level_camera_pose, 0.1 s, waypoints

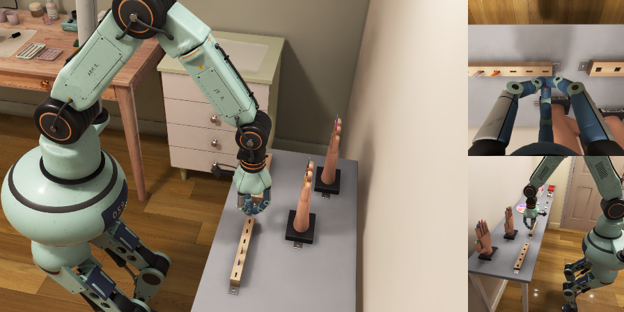R 52 863 815, 1 100 0, 67 0 74, 0, tips 0 -7 146, 6 4 146, -8 4 147. Base. Camera 938, 1 64 77, 100 -1 0
R513716454501600500567500574000t500500500i500500500m500500500 B500500500

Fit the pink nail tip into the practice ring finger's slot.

R528688453500600500567500574000t500509496i489493494m511493493
